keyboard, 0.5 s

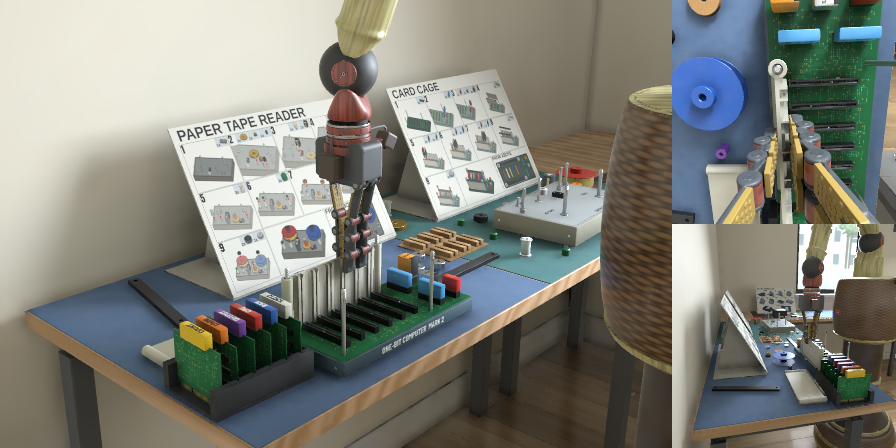R 17 431 1133, 0 100 0, 73 0 -69, 11. Base. Camera 538, 0 32 95, 100 1 0

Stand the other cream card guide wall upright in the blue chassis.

> r11 w1 z8
